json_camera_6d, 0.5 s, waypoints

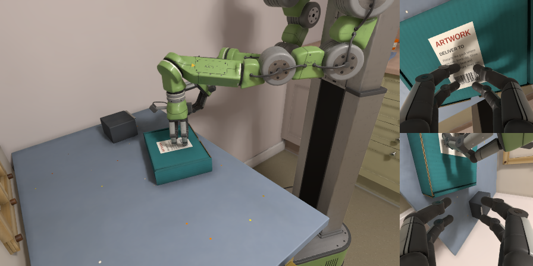R -67 -111 1006, -71 70 9, -62 -56 -56, 50, tips 18 -33 147, 18 33 146, -18 33 146, -18 -33 147. L -68 19 906, 6 86 51, 2 -51 86, 21, tips 19 19 147, 18 -19 147, -18 -20 147, -18 19 147. Base. Camera 544, -6 -86 -51
{"right": {"position": [-0.067, -0.111, 1.006], "rotation": [0.334, 0.454, -0.826, -0.617, -0.557, -0.556], "gripper": 0.050, "thumb": [0.018, -0.033, 0.147], "index": [0.018, 0.033, 0.146], "middle": [-0.018, 0.033, 0.146], "ring": [-0.018, -0.033, 0.147]}, "left": {"position": [-0.068, 0.019, 0.906], "rotation": [-0.998, 0.039, 0.044, 0.018, -0.509, 0.861], "gripper": 0.021, "thumb": [0.019, 0.019, 0.147], "index": [0.018, -0.019, 0.147], "middle": [-0.018, -0.020, 0.147], "ring": [-0.018, 0.019, 0.147]}, "base": [0.000, 0.000, 0.000]}

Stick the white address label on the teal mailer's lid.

{"right": {"position": [-0.070, -0.114, 1.011], "rotation": [0.331, 0.458, -0.825, -0.616, -0.558, -0.556], "gripper": 0.050, "thumb": [0.018, -0.033, 0.147], "index": [0.018, 0.034, 0.146], "middle": [-0.018, 0.033, 0.146], "ring": [-0.018, -0.032, 0.147]}, "left": {"position": [-0.067, 0.032, 0.913], "rotation": [-0.998, 0.042, 0.046, 0.018, -0.509, 0.860], "gripper": 0.023, "thumb": [0.019, 0.019, 0.147], "index": [0.018, -0.021, 0.147], "middle": [-0.018, -0.019, 0.147], "ring": [-0.018, 0.019, 0.147]}, "base": [0.000, 0.000, 0.000]}
